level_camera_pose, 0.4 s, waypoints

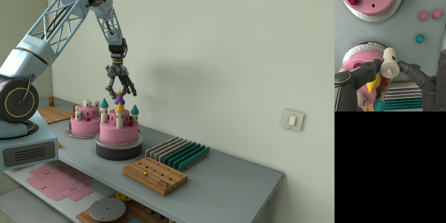R -258 388 1527, 2 100 1, 70 -2 72, 26, tips 0 -26 175, 30 103 173, 0 23 177, -30 100 174. Base. Camera 658, 2 29 96, 100 -6 0
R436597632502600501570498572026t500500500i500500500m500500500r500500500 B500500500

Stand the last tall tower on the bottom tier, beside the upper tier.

R403609643502600501572497569011t500512496i500505496m500480493
